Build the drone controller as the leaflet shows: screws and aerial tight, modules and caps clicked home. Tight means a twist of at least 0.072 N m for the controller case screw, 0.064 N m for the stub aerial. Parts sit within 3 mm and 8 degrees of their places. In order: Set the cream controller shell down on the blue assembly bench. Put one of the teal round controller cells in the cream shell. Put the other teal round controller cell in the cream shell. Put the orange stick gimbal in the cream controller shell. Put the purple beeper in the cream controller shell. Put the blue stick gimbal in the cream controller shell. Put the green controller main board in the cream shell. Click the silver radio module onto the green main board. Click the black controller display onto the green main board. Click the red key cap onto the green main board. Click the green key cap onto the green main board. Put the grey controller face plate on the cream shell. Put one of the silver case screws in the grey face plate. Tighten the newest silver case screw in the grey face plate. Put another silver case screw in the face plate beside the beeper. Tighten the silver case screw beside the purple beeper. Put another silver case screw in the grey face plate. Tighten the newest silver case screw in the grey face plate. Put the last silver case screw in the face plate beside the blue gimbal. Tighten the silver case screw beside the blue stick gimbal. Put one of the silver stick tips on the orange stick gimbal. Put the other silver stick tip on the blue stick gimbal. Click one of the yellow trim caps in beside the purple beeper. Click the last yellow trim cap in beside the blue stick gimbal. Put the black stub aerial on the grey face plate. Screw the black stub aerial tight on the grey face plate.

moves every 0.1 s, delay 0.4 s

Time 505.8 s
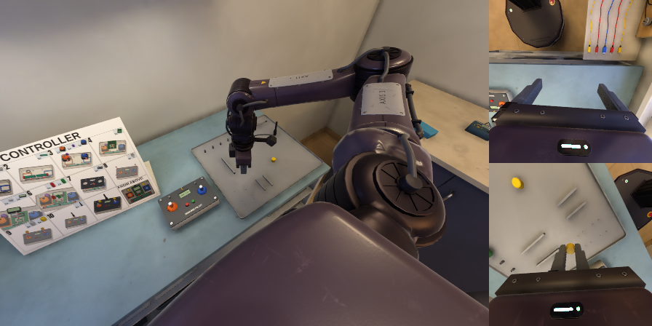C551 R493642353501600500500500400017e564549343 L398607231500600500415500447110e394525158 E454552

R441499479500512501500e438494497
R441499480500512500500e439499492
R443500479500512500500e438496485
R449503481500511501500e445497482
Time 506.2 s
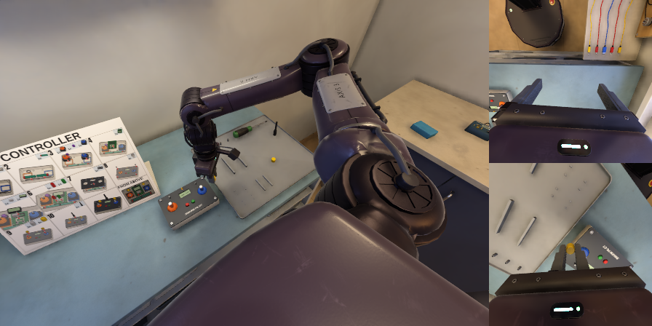C551 R469642345501600499483500401017e538548349 L398607230500600500415500447110e394525158 E454552

R459507486501508501500
R478512492500504501500
R495513497
R502508501
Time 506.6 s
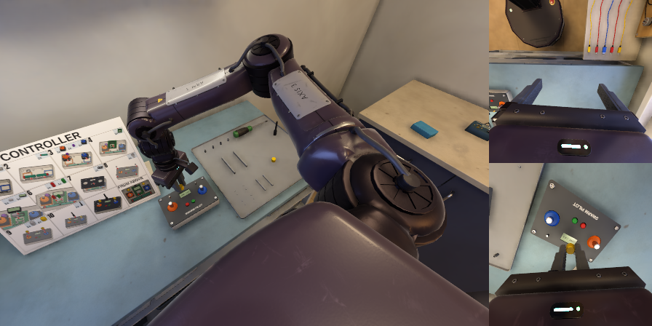C551 R440643335501600499463499407017e510546346 L398607230500600500415500447110e394526158 E454552

hold
hold
R501500499
hold
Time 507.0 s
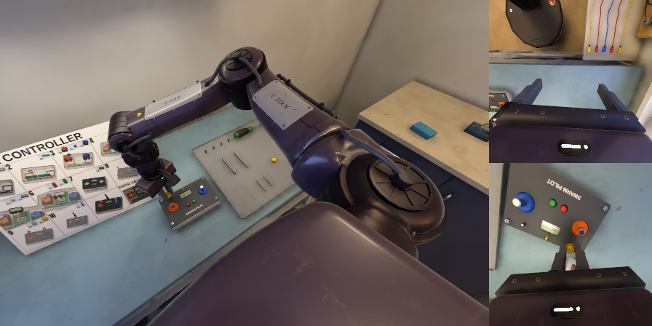C551 R431649332500600499458499409017e499549341 L398608230500600500415500447110e394526158 E454552

R501503500501501500500
R502507500
R502508499500500500500
R502507499
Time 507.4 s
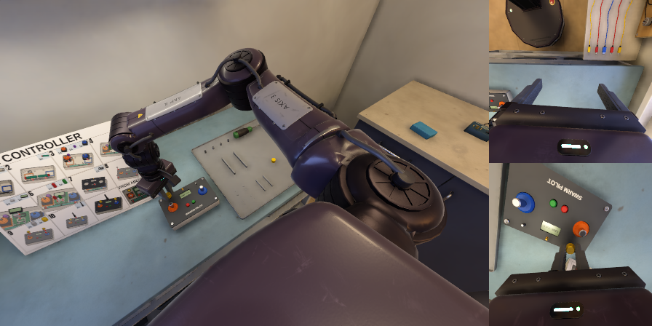C551 R431649332500600499458499409017e499550341 L398608230500600500415500447110e394526158 E454552

R501504499
hold
hold
R501503500
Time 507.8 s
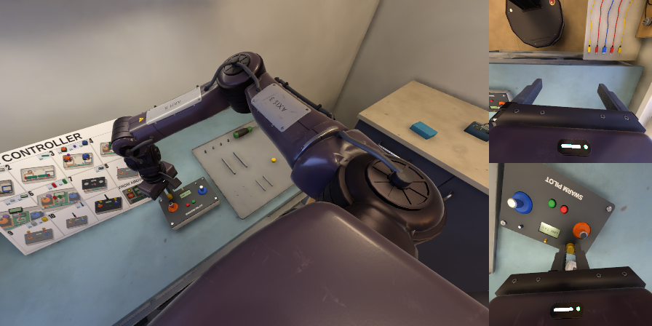C551 R431652332500600500458500409017e498551341 L398608230500600500415500447110e394526158 E454552

R501505500
R501507499
R501509499
R501510499
hold
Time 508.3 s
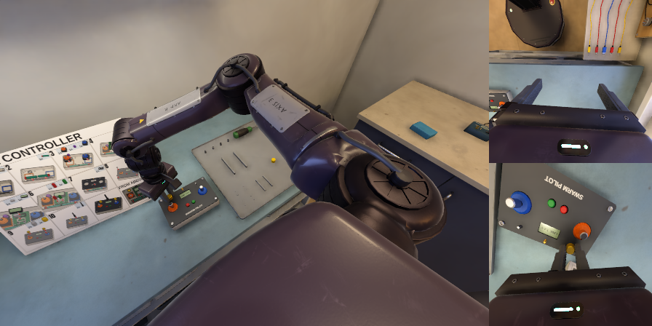C551 R431653332500600500458500409017e498552341 L398608231500600500415500447110e394526159 E454552

hold
R502511499
R502513499
hold
R501512499
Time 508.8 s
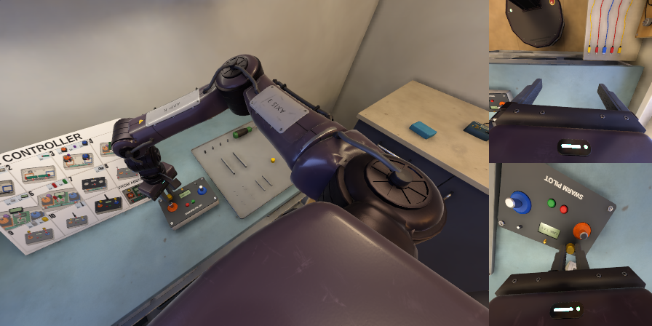C551 R430653332500600500458500409017e496552341 L397608231500600500415500447110e393526159 E454552

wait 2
R501506499
R501501499
R501499499
R501499499500500500510
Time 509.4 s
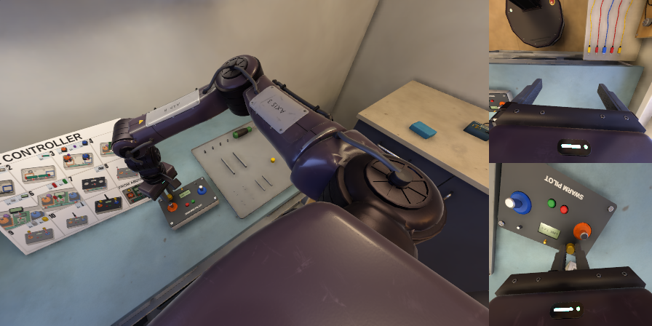C551 R430653333500600500458500409017e496552341 L397608231500600500415500447110e393525160 E454552

R501499499500500500507
hold
hold
hold
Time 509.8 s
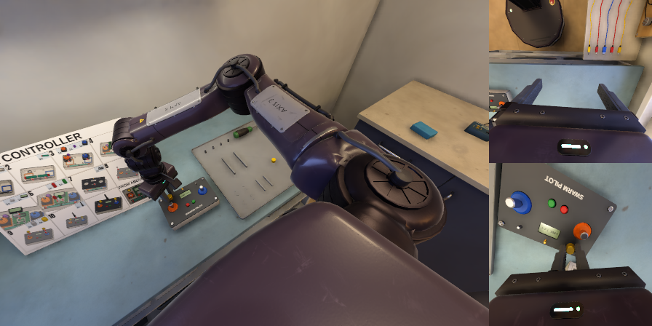C551 R431653332501600500458500409017e498552340 L398608231500600500415500447110e394525158 E454552

hold
hold
hold
hold
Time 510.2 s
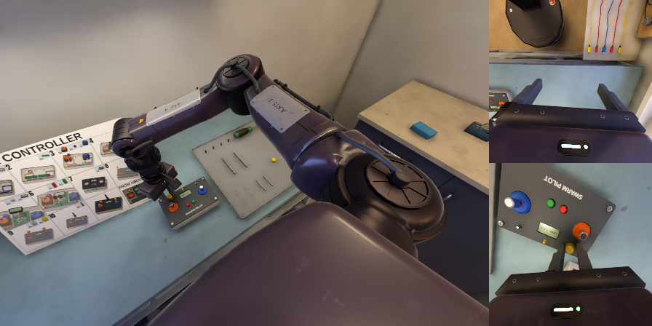C551 R431653332501600500458500409024e498552340 L398608230500600500415500447110e394526158 E454552

hold
R503500501
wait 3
R502489500
R506478502500501501500
R525479512500506501500e525485511
